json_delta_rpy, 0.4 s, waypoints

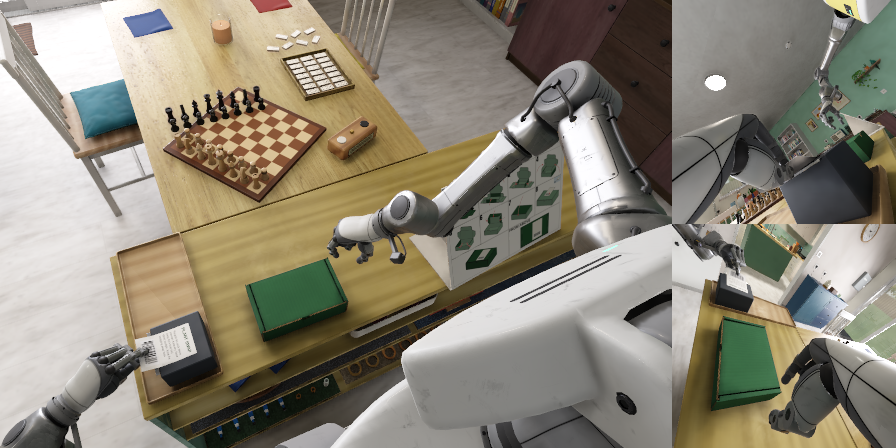R 517 -122 895, 1 1 -100, 65 76 2, 25, tips 14 22 134, 16 79 135, 7 47 80, -11 43 71. L 499 372 842, 37 -78 -50, -21 45 -87, 0, tips 18 -48 133, 17 -60 135, 7 -48 69, -11 -45 61. Base. Camera 73 176 1779, 50 -29 -82, -43 -90 6

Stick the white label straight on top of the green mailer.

{"right": {"position": {"x": 0.1, "y": 0.3, "z": 0.1}, "grip": 0.25, "index": {"index_x": -0.1, "index_y": 0.0, "index_z": 0.0}, "middle": {"middle_x": 0.0, "middle_y": 0.0, "middle_z": 0.1}, "ring": {"ring_x": 0.0, "ring_y": 0.3, "ring_z": -0.3}}, "left": {"position": {"x": -0.2, "y": 1.6, "z": 29.9}, "rotation": {"roll": 0.0, "pitch": 0.0, "yaw": 0.1}, "thumb": {"thumb_x": 1.0, "thumb_y": -16.5, "thumb_z": -7.0}, "index": {"index_x": 3.1, "index_y": 17.5, "index_z": -7.4}, "middle": {"middle_x": -0.1, "middle_y": -0.4, "middle_z": -1.2}, "ring": {"ring_x": 0.0, "ring_y": -0.8, "ring_z": -0.4}}}
